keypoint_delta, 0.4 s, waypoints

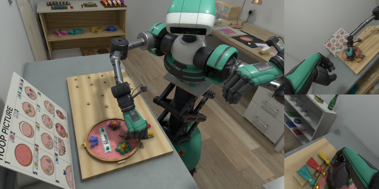R 25 651 539, 4 100 0, 60 -2 -80, 1, tips 17 34 106, 19 55 108, 6 45 63, -10 43 56, -22 42 51. L 292 347 458, -26 97 -3, 96 26 12, 12, tips 15 -33 125, 21 -60 125, 4 -60 126, -12 -61 122, -28 -63 109. Base. Camera 1504, 4 61 79, 100 -6 0

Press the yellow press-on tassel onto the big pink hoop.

R500513500502500497497500505t501508496i501492496r499500500l500500500 L499501499505500501497498500t500500500i500500500m500500500r500500500l500500500 B500500500
